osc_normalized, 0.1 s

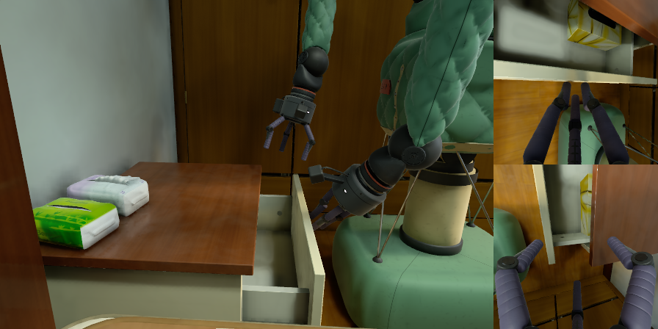R 473 114 501, 28 17 -94, 80 50 33, 102. L 407 328 413, 52 -40 -76, 43 -65 63, 20. Camera 514 943 713, 6 -96 -28, -100 -7 1

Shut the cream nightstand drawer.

[0.000, 0.000, 0.000, 0.000, 0.000, 0.000, -1.00, 0.101, -0.002, -0.001, 0.013, -0.008, 0.013, 0.61]
